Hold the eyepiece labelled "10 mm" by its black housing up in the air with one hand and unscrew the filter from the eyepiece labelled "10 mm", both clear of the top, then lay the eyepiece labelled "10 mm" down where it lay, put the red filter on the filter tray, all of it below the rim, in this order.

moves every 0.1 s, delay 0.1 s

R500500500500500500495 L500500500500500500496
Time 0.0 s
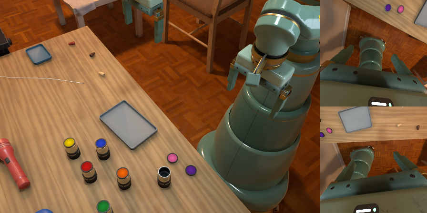C551 R488620422500600501430500571110e500547490 L555629365500600500429500571110e625576381

R497499495498500501500 L494499499499502502500
R493499487496500502492 L485497497498506506493
R488499479493500503500 L477495495497510509500
R485499472491500503491 L471494494496513511494
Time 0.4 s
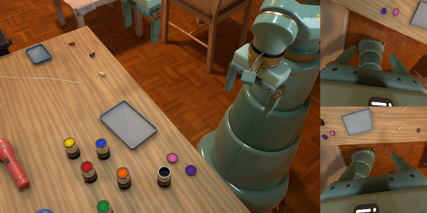C551 R486620418499600497430501571097e501547489 L551628364495600498433498574099e625575380

R483499468489500504500 L467493494496515513500
R482499467489500505492 L466493494496515514494
R481499467488500505500 L467493494496514514500
R481498466488500505491 L467493495496514513493
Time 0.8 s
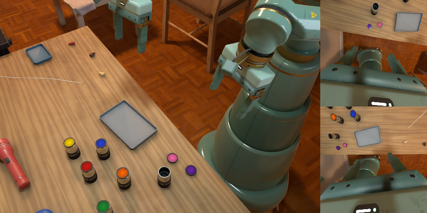C551 R478620404493598480429509570080e502550482 L535625361474596495453492588087e622573371

R481498466488500505500 L467493494496514513500
R481498466488500505491 L466492494496515514494
R481498466488500505500 L466492495496515514500
R481497466488500505492 L467492496496514514494
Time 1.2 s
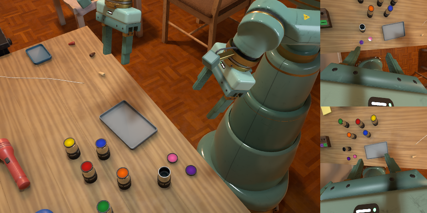C551 R470620389487593465428516568062e503552475 L521622359456590496474492596074e618570365

R481497466488500505500 L467491496496514514500
R481498466488500505492 L467491495496515514494
R482498467489500505500 L467491496496515513500
R483498469489500505496 L467492496496515513496
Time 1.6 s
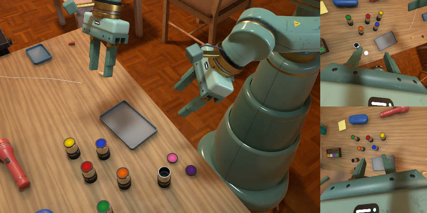C551 R463619377482586452427521565046e504553468 L509619357442581501493494600062e614567361

R485497474490500504500 L471492497497513512500
R488498479492501503500 L476493497497511511500
R493498487495501502500 L485495498498507507500
R497499495 L494497499499503504500
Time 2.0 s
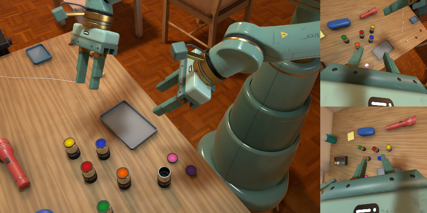C551 R458619367478579442427526563042e506553458 L498617355431572508511500599058e607561358

R500499499
hold
L500499501
hold
hold
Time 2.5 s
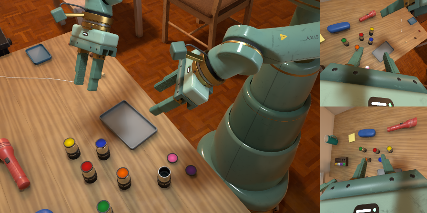C551 R458618366478578441426526563042e506553457 L497616355430570509512500599058e606560358

L500499501
hold
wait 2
Le499496494
Le498492487
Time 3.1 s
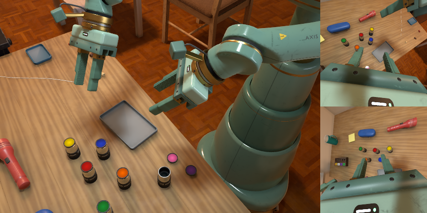C551 R457619366478578441426526563042e506553457 L497616355430570509512500599058e606560358

Le498489483
Le497488483
Le496487484
Le495487486
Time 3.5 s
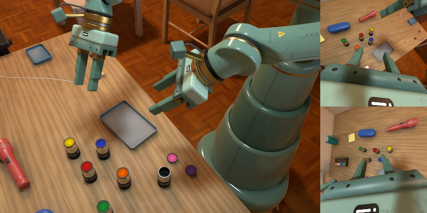C551 R457619366478578441426526563042e506553457 L497616355429570508512500599058e605556352

hold
hold
hold
hold
R500499500
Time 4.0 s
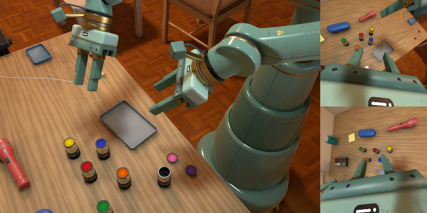C551 R458619366478578441426526563042e506553457 L497616355430570509512500599058e604553348

L500499500
Re497504504 Le501502495
hold
R500499501e497509506 Le503508494
Re496509506 Le503510494
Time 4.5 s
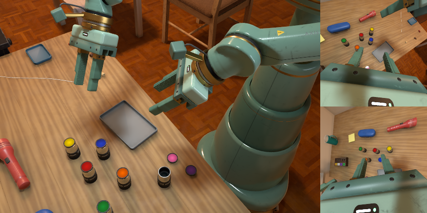C551 R457619366478578441427526563042e505554458 L497616355430571509512500599058e604554347

R501500501e496512507 L501500500e503513493
Re495511506 Le503511493
Re495513506 Le502512493
Re495514506 Le502514492
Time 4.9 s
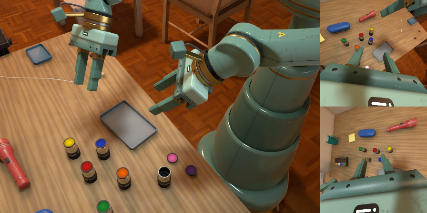C551 R458618366478578441427526563042e503560461 L497616355430570509512500599058e606560344

Re494515506 Le502515492
R500498500e494515506 Le502516492
Re494515506 L500498501e501516492
Re494516505 Le501515491
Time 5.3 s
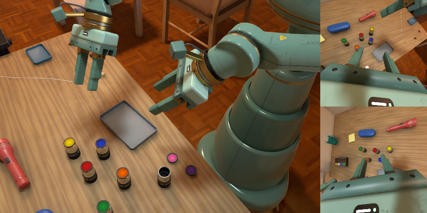C551 R457618366478578441427526563042e501565463 L497616355430570509512500599058e607565341

Re493516505 L500499500e500515491
Re493516505 Le500516492
Re493516504 Le499516492
Re493516504 Le499516492
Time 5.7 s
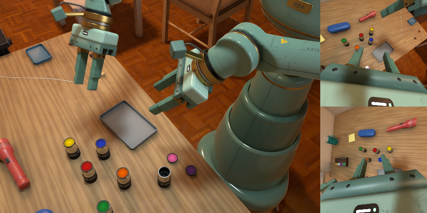C551 R457618366478578441427526563042e499572465 L497616355430570509512500599058e607571338

Re493516503 Le498516492
Re493515503 Le498515492
Re493515502 Le497515492
R501500500e493516502 Le497515492
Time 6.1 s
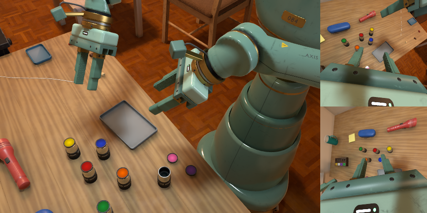C551 R457618366478578441427526563042e495580466 L497616355430570509512500599058e606579333

Re493516502 Le496515492
Re493515501 Le496515492
Re493515501 Le496514493
Re493514500 Le495514493
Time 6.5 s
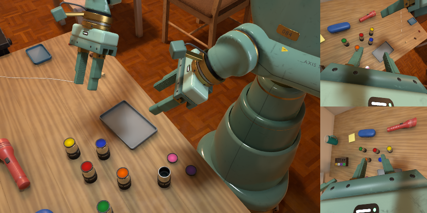C551 R457618366478578441427526563042e492586466 L497616355430570509512500599058e605586330

R501500501e493514500 L500500500e495513493
R500500501e493513500 Le495512493
Re494511500 Le496510494
Re495508499 Le496508496
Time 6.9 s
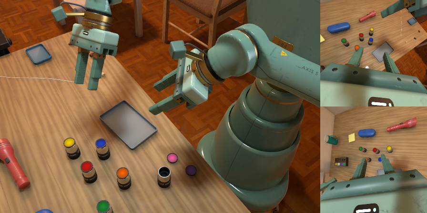C551 R457618366478578441427526563042e490590466 L497616355430570509512500599058e603590328

Re497506499 Le497506497
Re497505500 Le498505498
R501501500 L500501500
Re499504500 Le499503499
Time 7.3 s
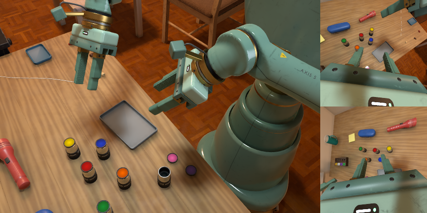C551 R457618366478578441427526563042e488593466 L497616355430570509512500599058e602592326

hold
hold
hold
hold
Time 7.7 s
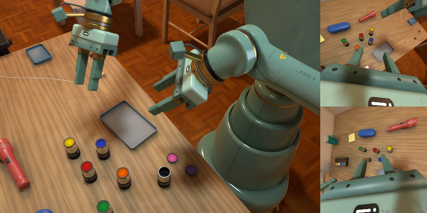C551 R458618366478578441427526563042e488594466 L497616355430570509512500599058e602593326

hold
R500499500 L501499500
hold
Re498503500 Le498503498
Re497505500 Le497505497
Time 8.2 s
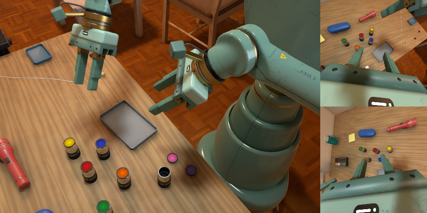C551 R457618366478578441427526563042e488594466 L497616355430570509512500599058e602593326

Re496506500 Le496506497
Re496506500 Le496505497
R501499501e495508499 Le495506496
Re495509499 Le495507495
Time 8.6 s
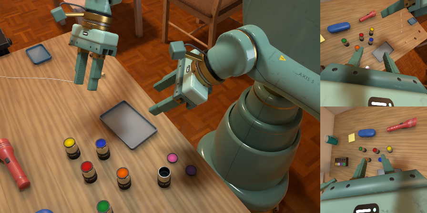C551 R457618366478578441427526563042e486596466 L497616355430570509512500599058e601595325

Re494509498 L500499500e494508495
R500498500e493510498 Le493509494
Re492511497 Le493510494
Re492511497 Le492510493
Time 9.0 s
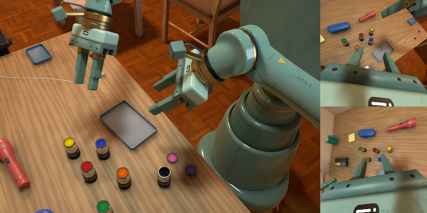C551 R457618366478578441427526563042e484600465 L497616355430570509512500599058e599599322

Re492511497 Le492509493
R501499500e492512496 L501499501e491509493
Re491512496 Le491510493
Re491512496 Le490510493
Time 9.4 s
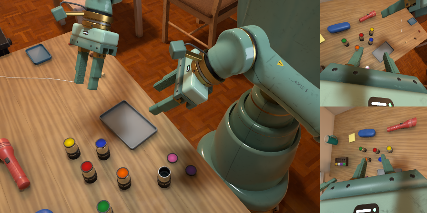C551 R458618366478578441427526563042e479606463 L497616355430570509512500599058e595604318

Re491512496 Le490509493
Re491511496 Le490508493
Re491511495 Le490508493
Re491511495 Le490508493
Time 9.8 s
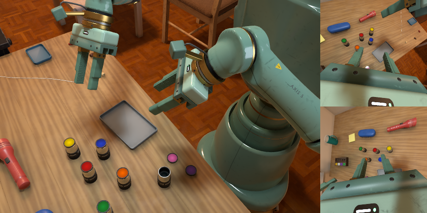C551 R457618366478578441427526563042e477609462 L497616355430570509512500599058e592607316

R501500500e491511495 L500499500e490508493
Re491510495 Le490507494
Re491510495 Le490506494
Re491510495 Le490506494
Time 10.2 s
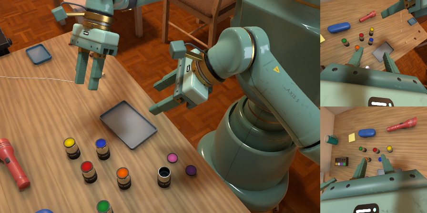C551 R457618366478578441427526563042e473614459 L497616355430570509512500599058e588610313

Re491510494 L500500500e490507494
R500500500e491509494 L500500500e490506494
Re491509494 Le490506494
Re492508494 Le491505495
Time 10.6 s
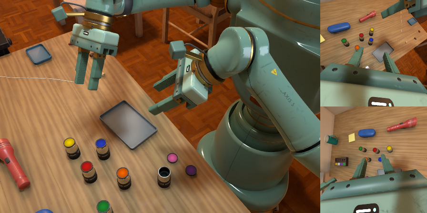C551 R457618366478578441427526563042e469618457 L497616355430570509512500599058e584613310

Re494507495 Le492504496
R501499501e495505497 Le494503497
R501500501e496505497 Le495503497
Re497504498 L500501500
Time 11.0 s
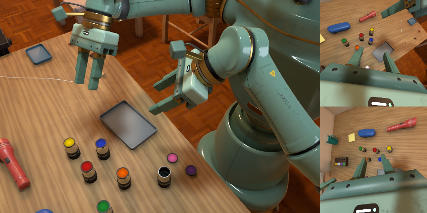C551 R457618366478578441427526563042e466621454 L497616355429570509512500599058e581615308

R500501500
Re498502499 Le498501499
hold
hold
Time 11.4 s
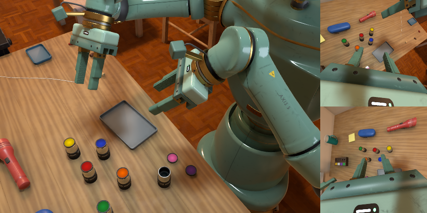C551 R457618366478578441427526563042e465621454 L497616355429570509512500599058e580615308

hold
hold
R501500500
hold
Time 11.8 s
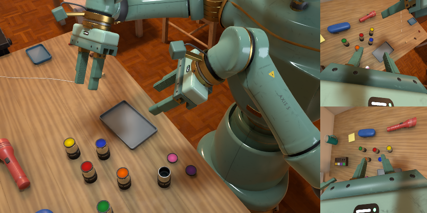C551 R457618366478578441427526563042e465622454 L497616355429570509512500599058e580616308

L494505498
L484514495
L472524492
L464531489
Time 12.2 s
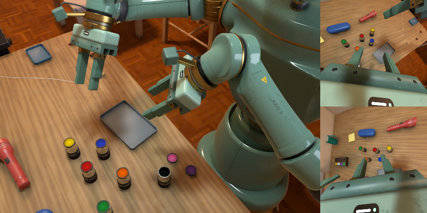C551 R457618366478578441427526563042e465622454 L493620354430571509513500599058e579618309

L460534487500500500500
L460535487
L459535487
L459535486
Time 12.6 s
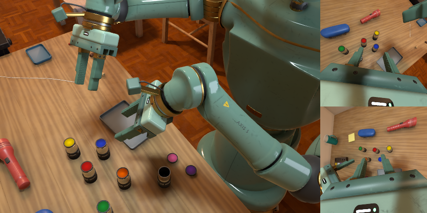C551 R457618366478578441427526563042e465622454 L476634348430571509513500599058e573627315

L459535486
L460534486
L464530488
L471524490
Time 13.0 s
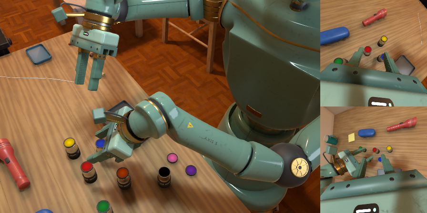C551 R457618366478578441427526563042e465622454 L459649343431571509513499599058e566632325

L480516493
L490507497
hold
hold
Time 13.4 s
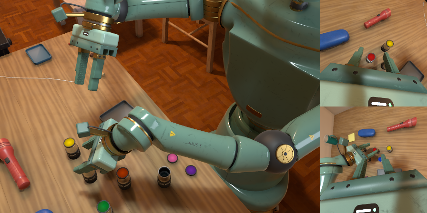C551 R457618366478578441427526563042e465622454 L452655340430571509513500599058e561631332

hold
hold
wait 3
L500513500
L500526499500500500495
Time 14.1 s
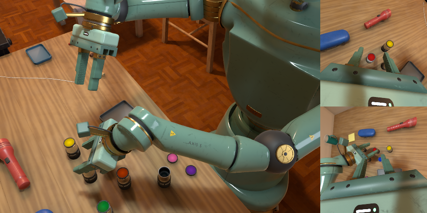C551 R457618366478578441427526563042e465622454 L452654340430571509512500599058e561631332

L501533499
L501532500500500500497
L501527501
L501521501
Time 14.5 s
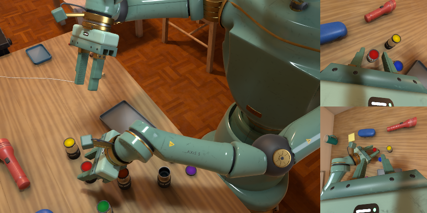C551 R457619366478578441427526563042e465622454 L452667340430571509512500599050e562637333

L501514500
L500506500
hold
L501500500
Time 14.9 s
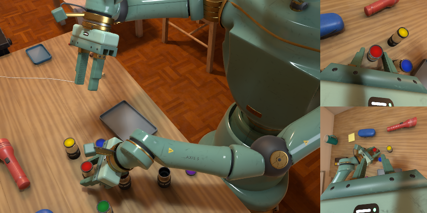C551 R457618366478578441427526563042e465622454 L452673340430571509513500599050e563639335

L501500500500499500460
L501500500500499500460
L500499501500500500462
hold
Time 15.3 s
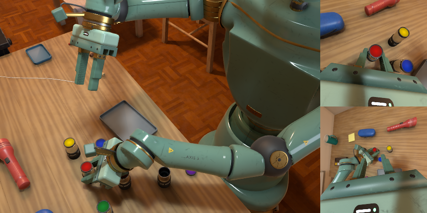C551 R457618366478578441427526563042e465622454 L452673340430571508512500599034e563640335

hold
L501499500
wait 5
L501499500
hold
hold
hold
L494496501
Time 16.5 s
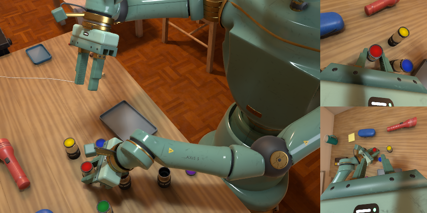C551 R457618366478578441427526563042e465622454 L452673340430571509512500599034e563640334

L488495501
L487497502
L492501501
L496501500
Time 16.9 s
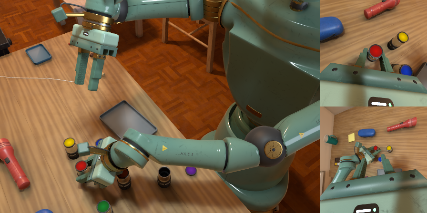C551 R457619366478578441427526563042e465622454 L448673340430571509512500599036e559635339

L499501500499500500510
L500500500499500500509
hold
hold
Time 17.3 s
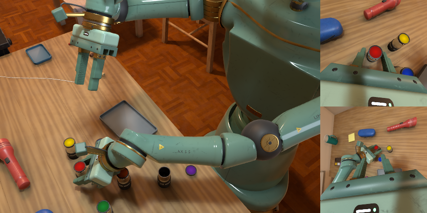C551 R457618366478578441427526563042e465622454 L447673340430571508512500599044e558634342

L501499501500500501500
L500499501501500504500
L500499500501500507500
L500499500501500508500
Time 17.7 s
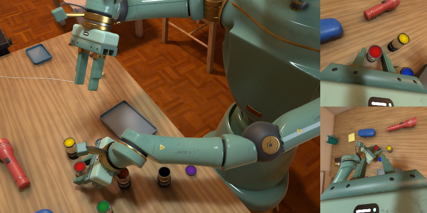C551 R457618366478578441427526563042e465622454 L447673340429569509512500599044e559636340

L501499500501500507500
L501499500501500505500
hold
hold
